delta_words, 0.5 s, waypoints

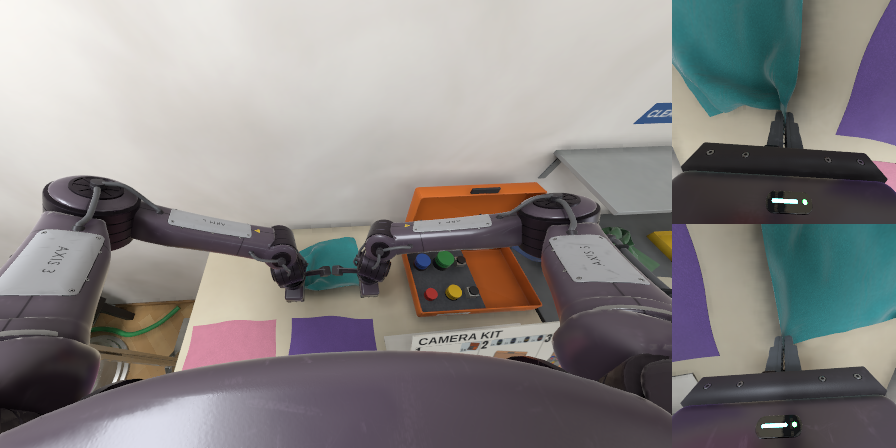R 89 703 263, -1 99 14, -6 -14 99, 2. L -115 704 251, -1 99 13, 6 13 -99, 2. Base. Head -3 54. Camera 734, 0 81 58, 100 0 0

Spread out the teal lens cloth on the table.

R right 1 down 11 near 14 tipnear 7 L right 1 down 11 near 14 tipnear 7 tipright 1 close 1 B500500500 E500500
